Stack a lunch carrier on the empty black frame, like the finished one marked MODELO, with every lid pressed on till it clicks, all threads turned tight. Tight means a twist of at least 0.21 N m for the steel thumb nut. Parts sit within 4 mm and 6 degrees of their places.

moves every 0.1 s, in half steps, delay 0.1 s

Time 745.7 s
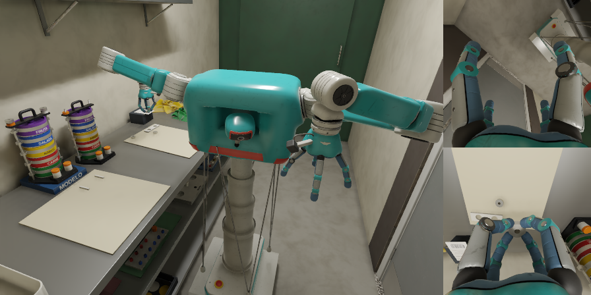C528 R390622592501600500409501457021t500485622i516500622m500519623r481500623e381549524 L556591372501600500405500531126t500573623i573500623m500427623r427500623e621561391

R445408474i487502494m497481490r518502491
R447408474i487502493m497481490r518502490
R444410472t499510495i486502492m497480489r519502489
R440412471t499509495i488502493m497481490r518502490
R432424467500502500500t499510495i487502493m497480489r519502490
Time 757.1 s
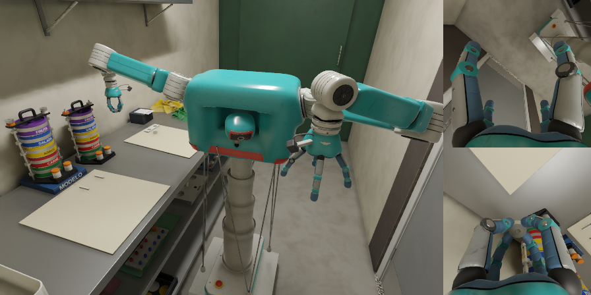C528 R355620577501600500471500404021t500485623i517500623m500519623r483500622e380544512 L556591372501600501405500531126t500573623i573500623m500427623r427500623e621561391

R483440476500462500500
R483442476500462500500
R480442474500462500500
R480442474500462500500
R482446474500462500500
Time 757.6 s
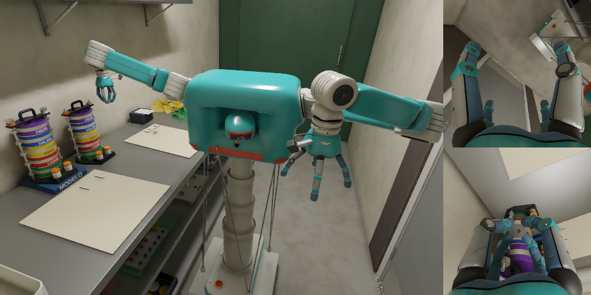C528 R349604570501600500507500400021t500485623i517500623m500519623r483500622e381540505 L556591372501600501405500531126t500573623i573500623m500427623r427500623e621561391

R482456474498464499500
R482464472498468499500e507482490
R476466467500472500500e519462493
R468462455500478500500e520462488
R458464439500484500500e510480478
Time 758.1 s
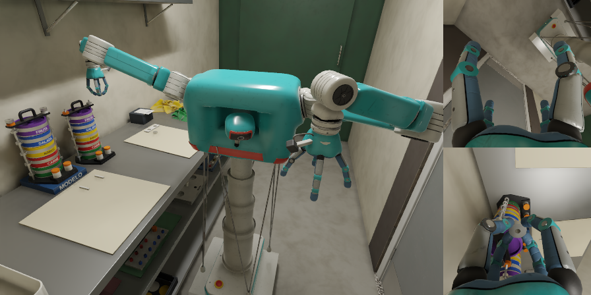C528 R342592560501600500539499408021t500485623i517500623m500519623r483500622e384533501 L556591372501600501405500531126t500573623i573500623m500427623r427500623e621561391

R445476424
R438486414500498500500
R437492412
R440496413
R441500419
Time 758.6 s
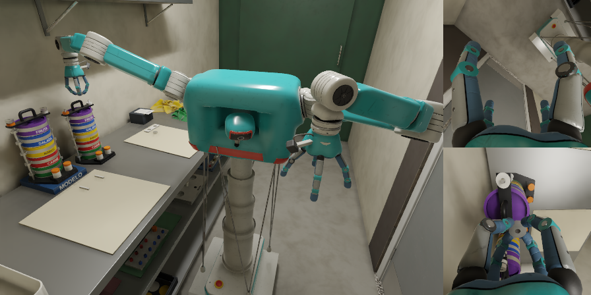C528 R326589537501600500542500409021t500485623i517500623m500519623r483500622e384535494 L556591372501600501405500531126t500573623i573500623m500427623r427500623e621561391

R449506431
R465516450
R479524469
R490530486e497510497
R495526497
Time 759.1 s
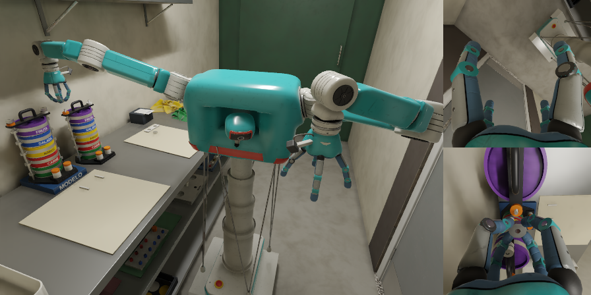C528 R317593525501600501542500409021t500485623i517500623m500519623r483500622e381541493 L556591372501600501405500531126t500573623i573500623m500427623r427500623e621561391

R500512500
hold
hold
hold
R503508512
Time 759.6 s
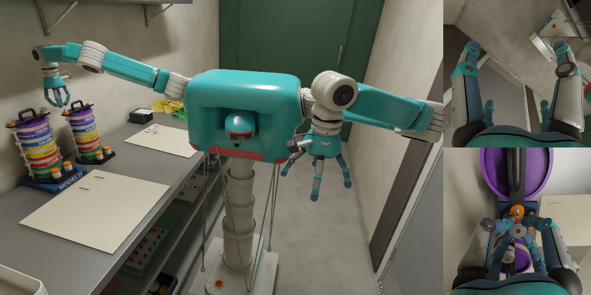C528 R317596525501600500542500409021t500485623i517500623m500519623r483500622e381541492 L556591372501600501405500531126t500573623i573500623m500427623r427500623e621561391

R505516519m501479489r518501491
R507518517m501479489r518501491
R505516509m501479489r518501491
R501516504m501479489r518501491
R501518502i480501489m501479489r518501491
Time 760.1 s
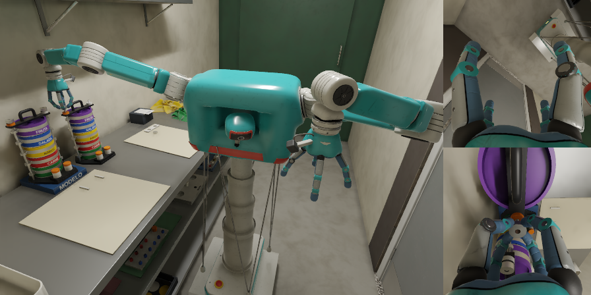C528 R318600527501600501542500409021t500485623i517500623m500519623r483500622e381542493 L557591372500600501405500531126t500573623i573500623m500427623r427500623e621561391

R499520502t500514493i480501489m501479489r518501491
R499518502
hold
hold
R499504502
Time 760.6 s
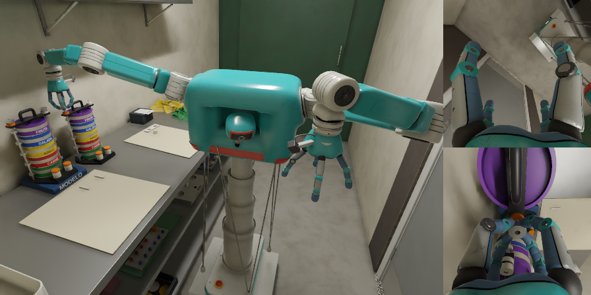C528 R318601527500600501542501409020t500485623i516500622m500519623r482500622e381542492 L557592372500600501405500531126t500573623i573500623m500427623r427500623e621561391

R499494502
R498486499
R496476495
R495476489
R494484487
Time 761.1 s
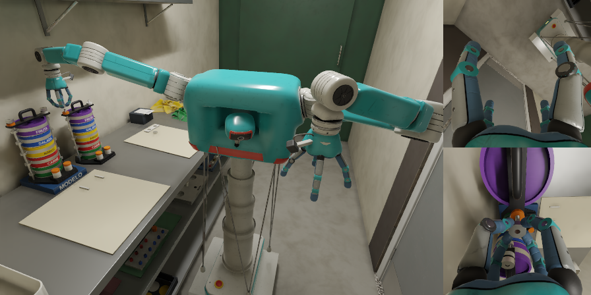C528 R317597526501600500542500409021t500485623i517500623m500519623r482500623e381542493 L556591372501600501405500531126t500573623i573500623m500427623r427500623e621561391

hold
R499496498
hold
hold
R505508511498500501500
R510516520497500503500
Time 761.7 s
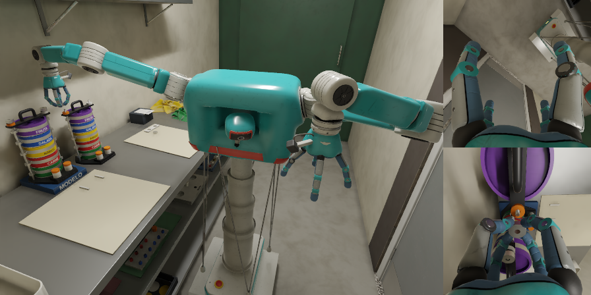C528 R317597526501600500542500409021t500485623i517500623m500519623r482500623e381542492 L556591372501600501405500531126t500573623i573500623m500427623r427500623e621561391

R509518516
R505516509
R501516504
R501516502e499500504
R499518502
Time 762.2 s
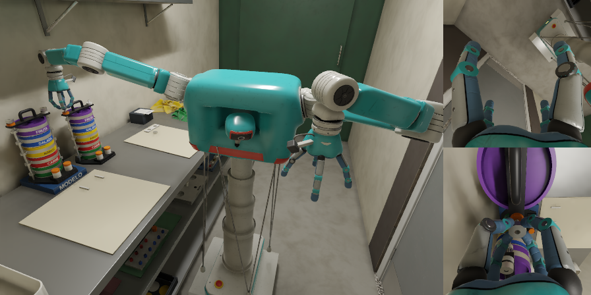C528 R318601528499600499542500409021t500485623i516500622m500519623r482500622e381541492 L557592372500600501405500531126t500573623i573500623m500427623r427500623e621561391

hold
hold
hold
R499504502
R499492502
R498484499
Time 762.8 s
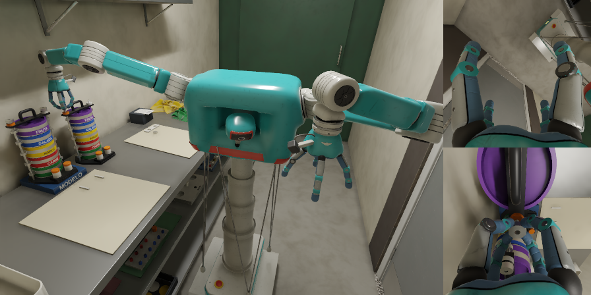C528 R318600528500600499542499409021t500485623i516500622m500519623r482500623e381541493 L556591372501600501405500531126t500573623i573500623m500427623r427500623e621561391

R498476494
R497478490
R494484487
R493492491
hold
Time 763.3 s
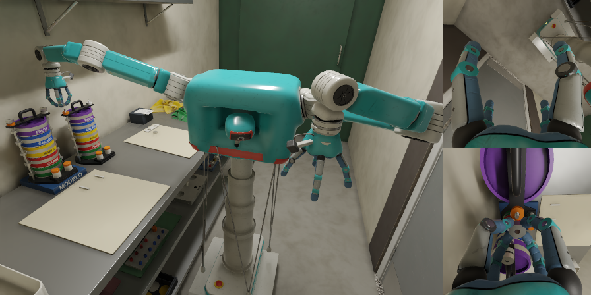C528 R316596525500600499542499409021t500485623i517500622m500519623r482500623e381540493 L556591372501600501405500531126t500573623i573500623m500427623r427500623e621561391

hold
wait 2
R501498502
hold
R501498504
hold
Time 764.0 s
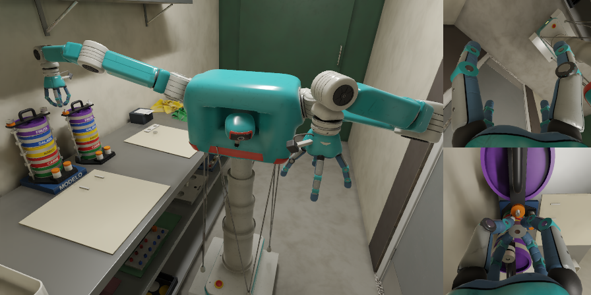C528 R317596525500600499542499409021t500485623i517500622m500519623r482500623e381541493 L556591372501600501405500531126t500573623i573500623m500427623r427500623e621561391

hold
hold
R505506511498500501500
R507516519
R507518517498500501500
R505516509
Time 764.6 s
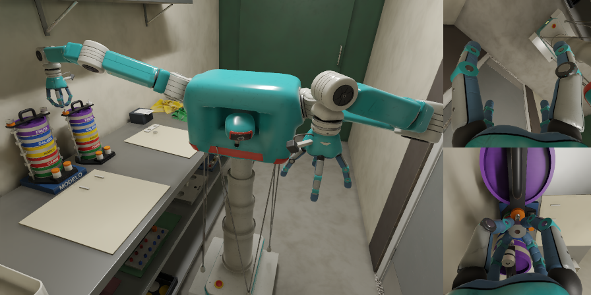C528 R318599528499600498542498409021t500485623i517500622m500519623r482500623e381541493 L556591372501600501405500531126t500573623i573500623m500427623r427500623e621561391

R503516503
R501516502
R500510500
hold
hold
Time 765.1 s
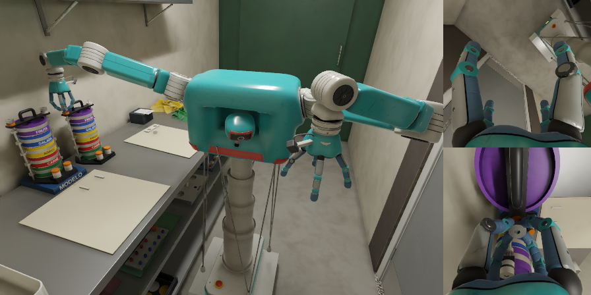C528 R318603528499600498542498409021t500484623i516500622m500519623r482500623e381542493 L556591372501600501405500531126t500573623i573500623m500427623r427500623e621561391

hold
R500500500499516498500
R499500498499536498500
R499500498499566498500t500515492m500480490
R499500498498594499500e497510490
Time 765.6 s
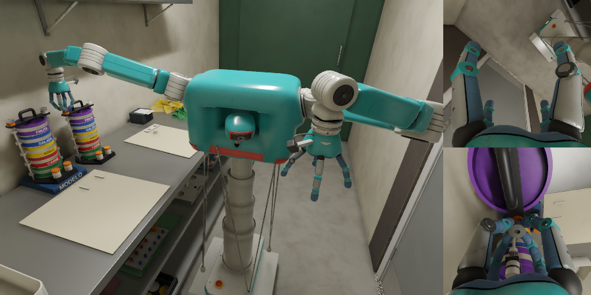C528 R318602528500600498507498400021t500485623i517500622m500519623r482500623e380543492 L556591372501600501405500531126t500573623i573500623m500427623r427500623e621561391

R498500499497608497500
R498500499499610496500
R498500501499610496500e496514493
R498500501499610496500
R498500501499610496500
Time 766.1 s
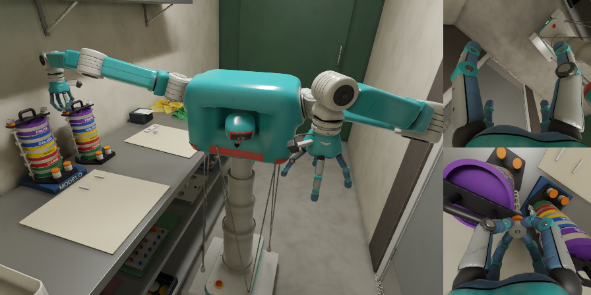C528 R318602528500600498419499442021t500485623i517500623m500519623r483500622e379547490 L556591372501600501405500531126t500573623i573500623m500427623r427500623e621561391

R496500501499610496500e497514497
R499500502499612498500
R499500502499612498500
R499500502499612496500i479499489r518499491e498510499
R499500504497610497500
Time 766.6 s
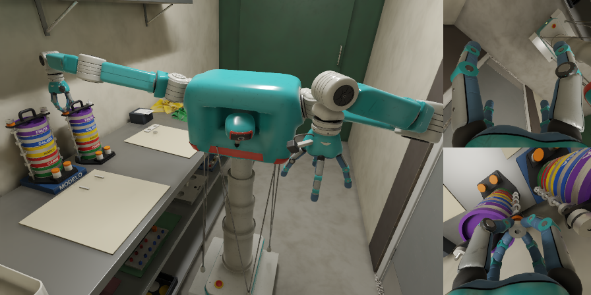C528 R318602527500600498408500540021t500484623i517500623m500519623r483500622e379550488 L556592372501600501405500531126t500573623i573500623m500427623r427500623e621561391

R499500504497610497500
R499500504499610496500
R499500504499612496500e499508498
R502500506499610496500
R502500506499610496500
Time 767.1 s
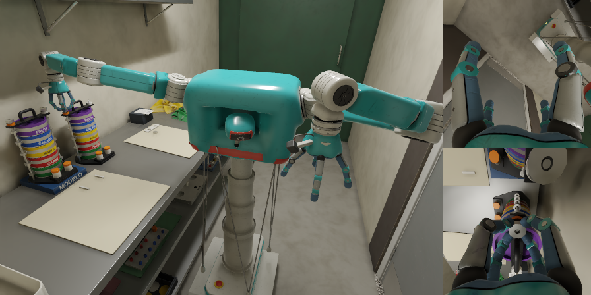C528 R318602527499600498476502597021t500484623i517500623m500519623r483500622e378553488 L556591372501600501405500531126t500573623i573500623m500427623r427500623e621561391

R501500504499610496500
R503500503499612496500i479499488m501480491r518499491e499506498
R503500503499610496500
R503500503499610496500
R503500503499610496500i479499488m501481491r518499491
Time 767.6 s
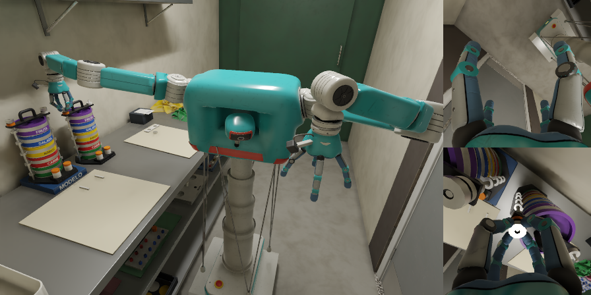C528 R317602528500600498570502571020t500484623i517500623m500518623r483500622e377556488 L556591372501600501405500531126t500573623i573500623m500427623r427500623e621561391

R503500503497610497500i479499488m501481490r518499491e500502500
R504500501497610497500i479499488m501481490r518499491
R504500501499610496500i479499489m501481491r518499491
R502500499499604496500t500512494i484499492m501485493r514499493
R502500499499580498500t500504498i494500498m500495498r505500498
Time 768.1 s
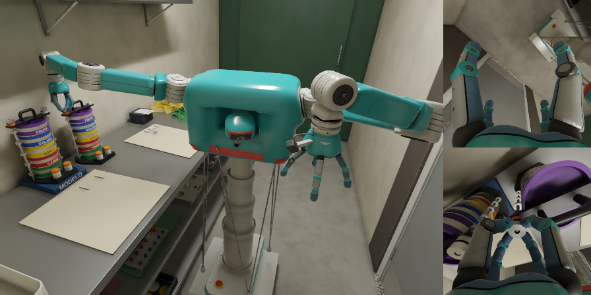C528 R317602528499600498596500471021t500484624i517500623m500519623r482500623e377557488 L556591372501600501405500531126t500573623i573500623m500427623r427500623e621561391

R502500499499550498500t500499500i501500500m500501500r499500500
R502500499499524498500t500498500i502500500m500502500r498500500
Rt500497500i503500500m500503500r497500500
R502500499t500496500i504500500m500504500r496500500
Rt500493499i507500500m500505500r494500500
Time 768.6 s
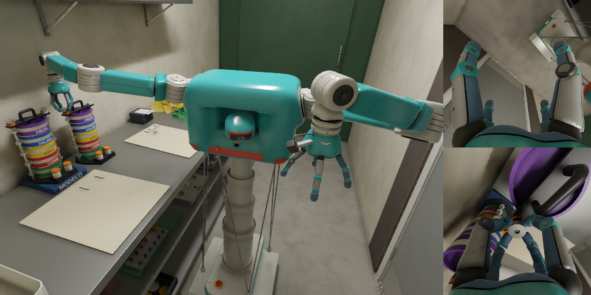C528 R318603528500600498590499456028t500480624i520500623m500521623r479500623e377558487 L556591372501600501405500531126t500573623i573500623m500427623r427500623e621561391

Rt500495499m500503500r497500500
hold
R501496504500496500500i505500501
R501494504500480500500i505500501
R501492504499458502500i506500501e499490504
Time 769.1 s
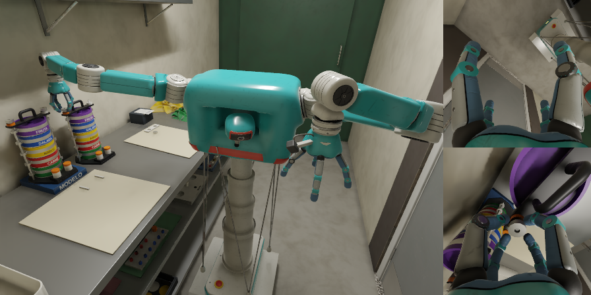C528 R318602527500600498593499462035t500475623i522500622m500524623r476500623e377558487 L556591372501600501405500531126t500573623i573500623m500427623r427500623e621561391

R499494504499426504500e502486501
R499496504501402504500i506500501
R501500504501394502500
R501500502501394502500i499500500
R500498500501392504500i497500500e504490499
